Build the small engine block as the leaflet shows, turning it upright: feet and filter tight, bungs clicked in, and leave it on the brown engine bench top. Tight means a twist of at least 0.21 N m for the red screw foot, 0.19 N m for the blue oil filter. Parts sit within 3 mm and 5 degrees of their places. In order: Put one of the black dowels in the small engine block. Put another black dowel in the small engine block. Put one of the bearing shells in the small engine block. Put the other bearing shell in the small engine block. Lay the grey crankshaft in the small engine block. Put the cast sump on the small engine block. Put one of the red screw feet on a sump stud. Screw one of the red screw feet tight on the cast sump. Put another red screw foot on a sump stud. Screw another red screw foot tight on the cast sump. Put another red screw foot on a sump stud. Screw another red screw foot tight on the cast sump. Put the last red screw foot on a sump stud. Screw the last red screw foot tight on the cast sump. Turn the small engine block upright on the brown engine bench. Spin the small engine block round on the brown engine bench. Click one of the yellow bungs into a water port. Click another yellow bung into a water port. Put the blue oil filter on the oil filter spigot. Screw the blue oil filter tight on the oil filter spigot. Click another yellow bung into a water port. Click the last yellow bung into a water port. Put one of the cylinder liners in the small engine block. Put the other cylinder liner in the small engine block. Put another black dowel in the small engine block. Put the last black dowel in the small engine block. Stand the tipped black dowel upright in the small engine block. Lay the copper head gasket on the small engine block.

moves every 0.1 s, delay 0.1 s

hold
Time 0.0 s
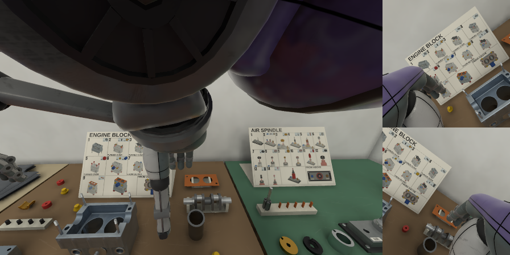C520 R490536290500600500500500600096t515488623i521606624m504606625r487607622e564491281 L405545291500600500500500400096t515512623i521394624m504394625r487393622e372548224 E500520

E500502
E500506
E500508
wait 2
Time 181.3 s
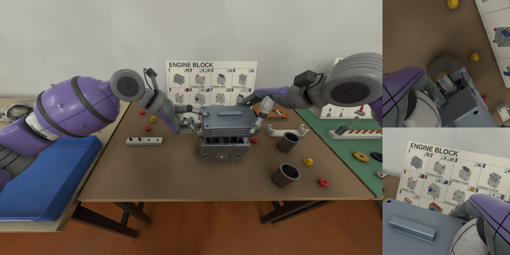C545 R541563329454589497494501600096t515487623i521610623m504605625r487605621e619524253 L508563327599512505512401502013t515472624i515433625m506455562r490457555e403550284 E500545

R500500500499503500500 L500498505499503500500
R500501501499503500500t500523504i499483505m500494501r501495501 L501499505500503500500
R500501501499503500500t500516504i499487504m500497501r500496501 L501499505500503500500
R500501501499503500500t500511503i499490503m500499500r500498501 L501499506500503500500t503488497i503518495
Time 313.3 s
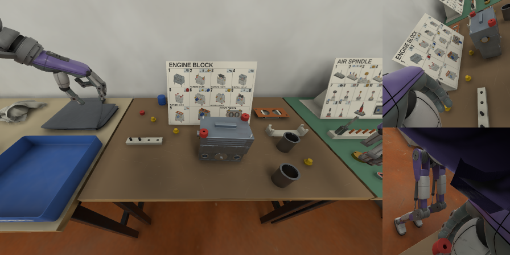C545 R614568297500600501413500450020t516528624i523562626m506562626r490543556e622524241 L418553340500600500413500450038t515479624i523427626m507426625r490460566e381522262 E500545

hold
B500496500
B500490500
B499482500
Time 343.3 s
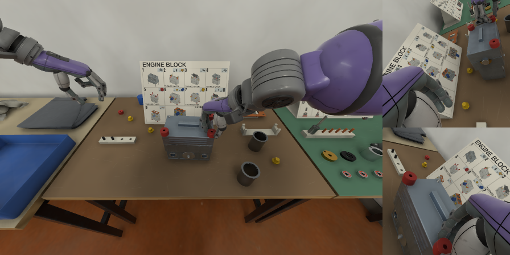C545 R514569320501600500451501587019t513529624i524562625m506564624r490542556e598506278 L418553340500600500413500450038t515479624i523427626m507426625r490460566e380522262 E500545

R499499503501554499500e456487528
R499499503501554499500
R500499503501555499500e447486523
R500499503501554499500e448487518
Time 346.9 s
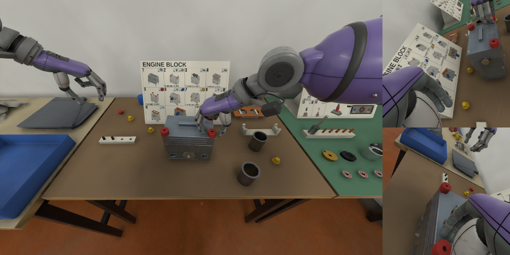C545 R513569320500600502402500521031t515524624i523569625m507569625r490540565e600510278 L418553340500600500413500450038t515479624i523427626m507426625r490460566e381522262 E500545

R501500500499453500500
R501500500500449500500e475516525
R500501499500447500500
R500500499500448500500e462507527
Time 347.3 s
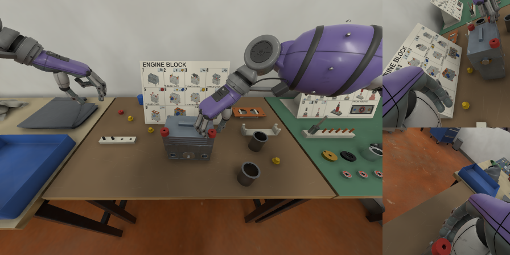C545 R514569319499600502408500460030t515524625i523569625m507569625r490540565e594517285 L418553341500600500413500450038t515479624i523427626m507426625r490460566e381522262 E500545

R501501500499448499500
R501500500500447499500e457501522
R501501500500448499500
R501500500500455498500t499500499
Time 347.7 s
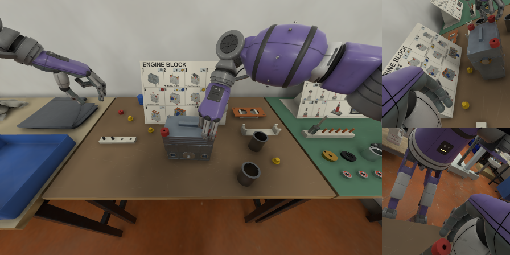C545 R514569319497600500462499407030t515524625i523569625m507569625r490540566e578519295 L418553340500600500413500450038t515479624i523427626m507426625r490460566e381522261 E500545

R500500501500473498500e477496507
hold
hold
hold
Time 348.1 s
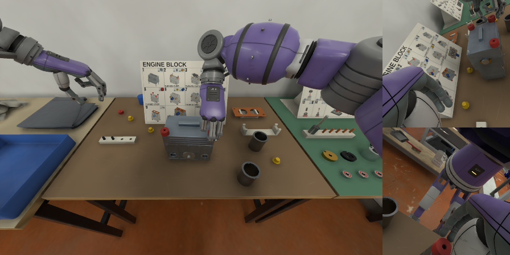C545 R514569319498600499495499400030t515524624i523569625m507569625r490540566e568518299 L418553340500600500413500450038t515479624i523427626m507426625r490460566e381522262 E500545

hold
R501500499500503500500t500504500i500496500m500495500
R501500499500507500500
R501500500500517500500i500496500m500494500
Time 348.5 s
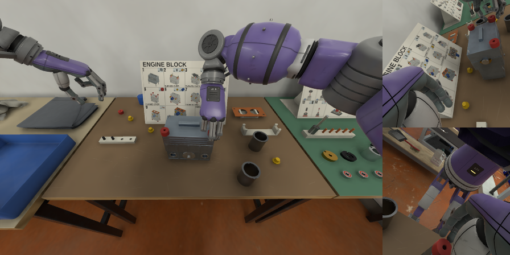C545 R515569319499600500492500400027t515525624i523567625m507567626r490540566e569518299 L418553340500600500413500450038t515479624i523427626m507426625r490460566e381522262 E500545

R500500500500527500500t501500500i501500500m500499500
R500500499501538500500t502510498i500496499m499495498r500500499e531501488
R500501500500547500500t503521493i499491497m499490495r500500497e539498482
R500500500500553500500t504532488i498486495m499486493
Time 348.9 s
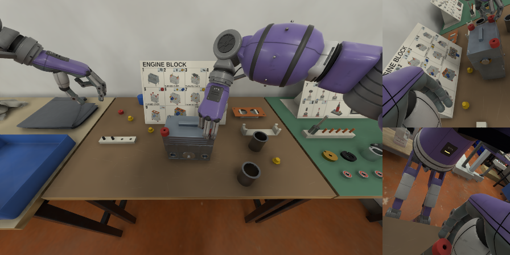C545 R514569319499600501450501414022t514527624i524564625m506563625r490540565e577519296 L418553340500600500413500450038t515479624i523427626m507426625r490460566e381522261 E500545

R499500500500553500500r500500497e542493474
R499499499500552501500i498487496m499486494r500500497
R499499500500552501500t505528490m499487495e533487472
R499499500500550501500t505526490i498488496m500488495r500500497
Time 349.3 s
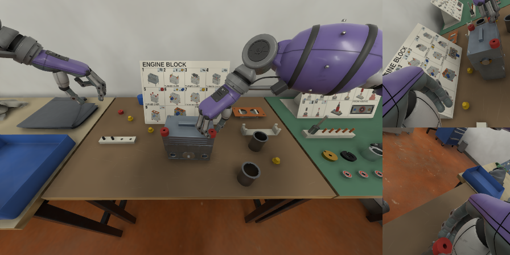C545 R514569319501600501402501482018t513529624i524563625m505562624r490540561e596515283 L418552340500600500413500450038t515479624i523427626m507426625r490460566e381522262 E500545

R499499501501548501500t505523492i498490497m500490496r500501497e515472478
R499500501501543501500t504520494i498491498m500492497
R499499500500539501500t503518495i498492498m500493497r500501498
R499500500500536500500t502517495i499493498r500501498e498483495
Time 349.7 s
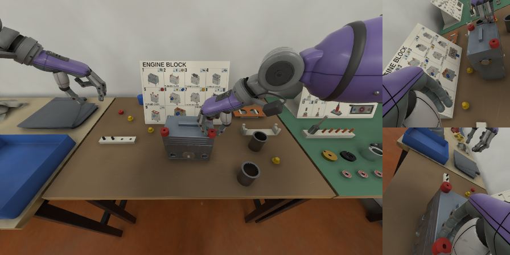C545 R514569320501600501408500539019t514529624i523563625m506562625r490541558e600506277 L418553340500600500413500450038t515479624i523427626m507426625r490460566e381522262 E500545

R499501500500538500500t502515496m500494498e498500502
R499500501500540500500t503514496i499495498m500495498r500501499e497516510
R500500502500543500500r500501499
R500500502500548500500
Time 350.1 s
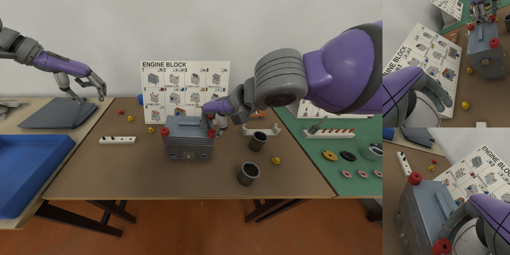C545 R514569320501600500443500582020t513528624i523563625m506562625r490542556e599505277 L418553340500600500413500450038t515479624i523427626m507426625r490460566e381522262 E500545

R500500502500552499500t503516495i499494498m500494497
R500500502500553499500t503518495i499493498m500493497
R500500502501552499500t503519494i499492498e452490526
R501500502501553499500t504520494m499492497e450485521
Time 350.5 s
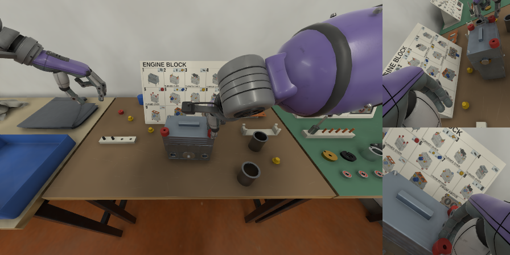C545 R514569320500600499513501599019t513528624i523563625m506562625r490543555e587503287 L418553340500600500413500450038t515479624i523427626m507426625r490460566e381522262 E500545

R501499502500554499500
R501500502499553498500i499493498e454490513
R502500501499552498500t504519495i499494498m500494498e455483506
R502499501500553498500t504518495e460486503
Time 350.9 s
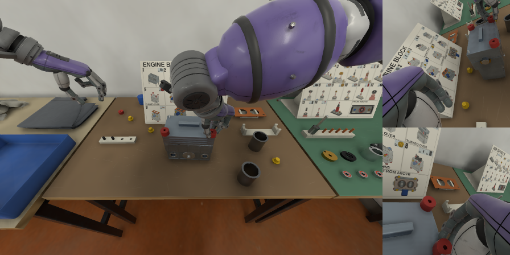C545 R514569320500600499578501562019t513528624i523562625m505562625r490543555e567499294 L418553340500600500413500450038t515479624i523427626m507426625r490460566e381522262 E500545

R502499501500551499500t504517495m500495498
R502500501500546499500i500495498e479502504
R502500500499541499500t505516496i500496499m500495498e474487497
R501499500499530499500t505516496e474477491
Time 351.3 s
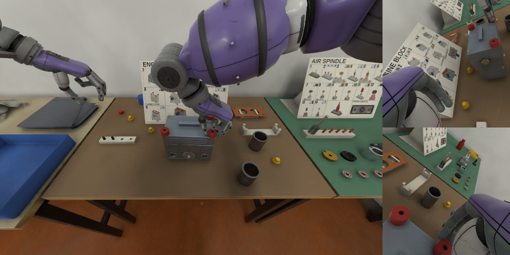C545 R515569320499600500600501497020t512527624i523562624m506562625r490543555e555496296 L418553340500600500413500450038t515479624i523427626m507426625r490460566e381522262 E500545

R501499501499514500500i499496499
R502499501499504500500t505517495
hold
Rt505515496
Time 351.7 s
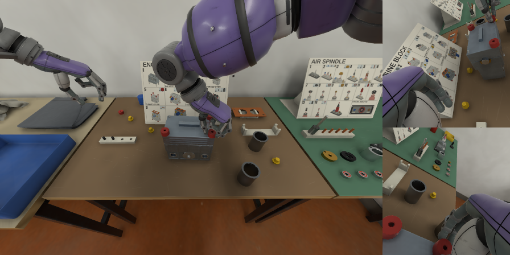C545 R515569320499600499597501478020t512528624i523562625m506562625r490543555e548491294 L418553341500600500413500450038t515479624i523427626m507426625r490460566e381522262 E500545

Rt505513497i499496499m500496498
R502500501500498500500t502505499i500498499m500498499
R501500501500494500500t500499500i500501500m500501500
R501499501499485499500t500499500e500495497
R501500501499475499500t500499500i500502500m500502500
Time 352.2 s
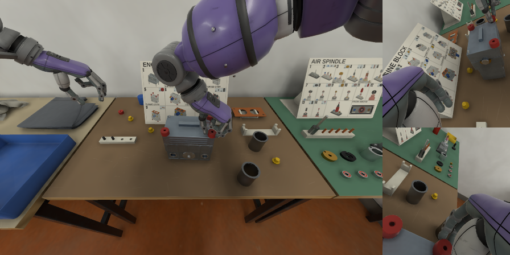C545 R515569320499600500598501482021t512526624i523563625m506562625r490543555e548490294 L418553341500600500413500450038t515479624i523427626m507426625r490460566e381522262 E500545

R500500500499462500500t500499500i500503500m500503500e518501499
R499500500499451500500t500498499i500504500m500504500e531509502
R500500500499445500500m500503500
R499500500500444500500
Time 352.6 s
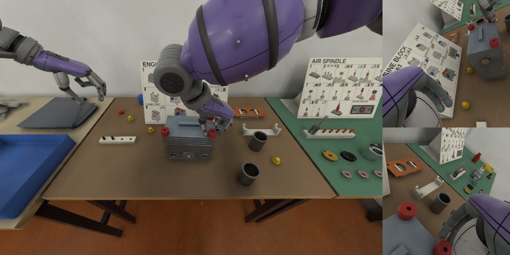C545 R515569320500600499594500533028t513523624i523566625m506566625r490543555e555490293 L418553340500600500413500450038t515479624i523427626m507426625r490460566e381522262 E500545

R499500499500444500500e546508492
R499500499500445500500
R499500500500444501500t501502500i500501500m500502500r500498505
R499501499500444500500t502502501r500498506e554513478
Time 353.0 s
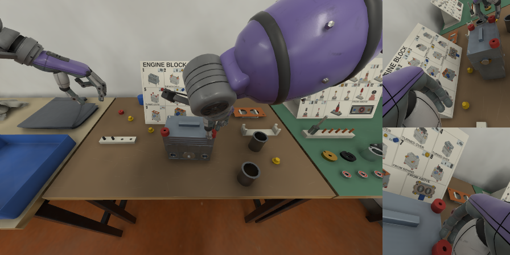C545 R514569320501600500540500592030t512522623i523567625m506567625r490543555e573493289 L418553341500600500413500450038t515479624i523427626m507426625r490460566e381522262 E500545

R500501499499445500500r500498506
R500500499499446500500r500499505e543515475
R500500500500451501500m501500500r500500504
R500500500500457501500
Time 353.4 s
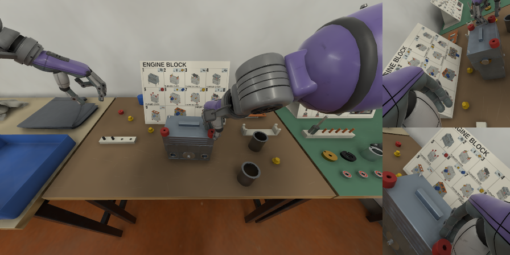C545 R514569320502600500452501588030t514524624i523568625m506569625r490540563e596500278 L418553340500600500413500450038t515479624i523427626m507426625r490460566e381522262 E500545

R500500500499462501500e512507492
R500500501499463501500i500501500r500500501e511515497
R500500501499464501500t501500500e508528504
R501500500500462501500e505536508
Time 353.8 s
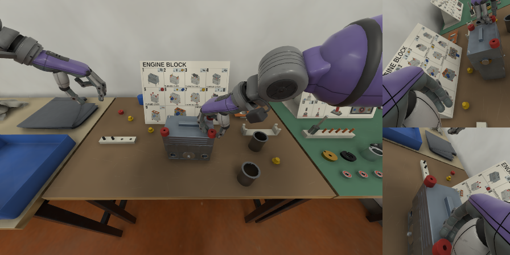C545 R514569320502600501416501554030t514524624i523568625m507569625r490541565e600503276 L418553340500600500413500450038t515479624i523427626m507426625r490460566e381522262 E500545

R501500500500458500500
R501501499499453500500
R500501499499450500500
R500500499500447500500
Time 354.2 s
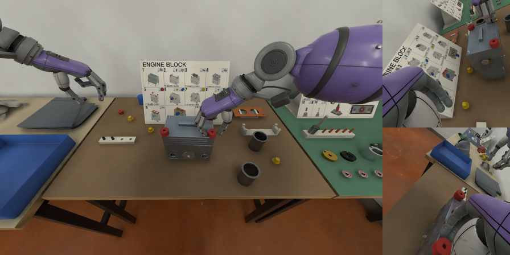C545 R514569319500600501400501495030t515524624i523569625m507569625r490540565e598516282 L418553340500600500413500450038t515479624i523427626m507426625r490460566e381522262 E500545

R500500500500444500500r500500501e461509529
R500500500499442500500
R500500500499443499500e453501525
R501500500500443499500
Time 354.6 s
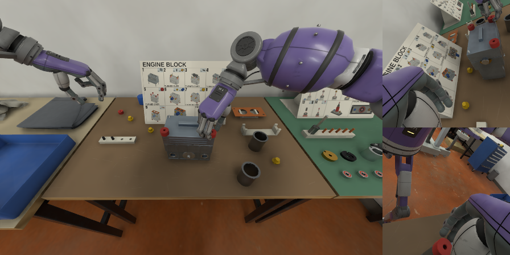C545 R514569319498600500442499419030t515524624i523569625m507569625r490540566e579522295 L418553340500600500413500450038t515479624i523427626m507426625r490460566e381522262 E500545

R501500500501444499500e456492516
R501500500501443498500e457477511
R501500501501455498500e467473506
R501500501500479498500
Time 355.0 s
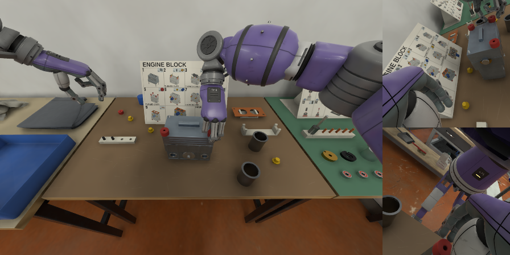C545 R514569319497600500511500401030t515524624i523569625m507569625r490540566e566518300 L418553340500600500413500450038t515479624i523427626m507426625r490460566e381522262 E500545

hold
R501500500501499499500
hold
hold
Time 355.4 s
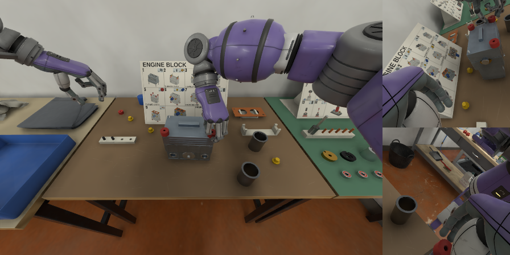C545 R515570319499600499529500404030t515524624i523569625m507569625r490540566e562515300 L418553341500600500413500450038t515479624i523427626m507426625r490460566e381522262 E500545

hold
hold
hold
R499499500500503500500t500505500i500498500m500496500
R499499501500508500500i500492500
